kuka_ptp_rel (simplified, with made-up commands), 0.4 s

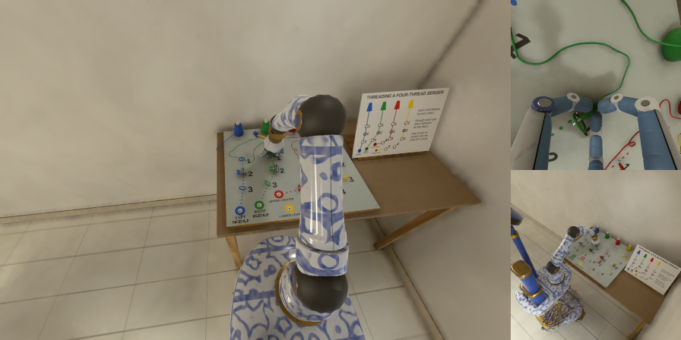R joints 5 40 6 95 -7 25 64, 643 -7 793, 34 1 -94, 47 -87 16, 10, tips 0 -14 132, 10 6 131, -11 7 132. Torso joints 438. Base. Head -6 51. Camera 15 143 1457, 62 -7 -78, -11 -99 0

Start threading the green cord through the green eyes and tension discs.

PTP_REL {A1 -0.06, A2 0.20, A3 -0.06, A4 0.07, A5 -0.02, A6 -0.28, A7 0.03}
GRIP(7.7)
